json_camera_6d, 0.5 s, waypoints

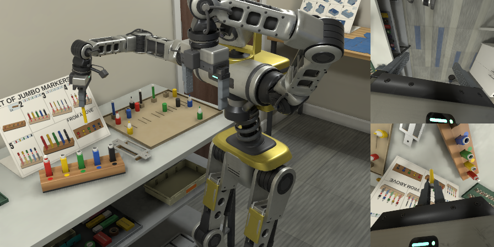R -387 -79 1668, -10 88 46, 0 46 -89, 11. L 45 -64 1006, 4 88 47, 61 35 -71, 110. Base. Camera 935, -4 -88 -47
{"right": {"position": [-0.387, -0.079, 1.668], "rotation": [0.995, 0.092, 0.045, -0.002, 0.464, -0.886], "gripper": 0.011}, "left": {"position": [0.045, -0.064, 1.006], "rotation": [0.791, -0.314, 0.525, 0.610, 0.351, -0.710], "gripper": 0.110}, "base": [0.000, 0.000, 0.000]}

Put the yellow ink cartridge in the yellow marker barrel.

{"right": {"position": [-0.439, 0.015, 1.530], "rotation": [0.925, -0.046, 0.377, 0.360, 0.424, -0.831], "gripper": 0.001}, "left": {"position": [0.045, -0.064, 1.006], "rotation": [0.791, -0.315, 0.525, 0.611, 0.351, -0.710], "gripper": 0.110}, "base": [0.000, 0.000, 0.000]}
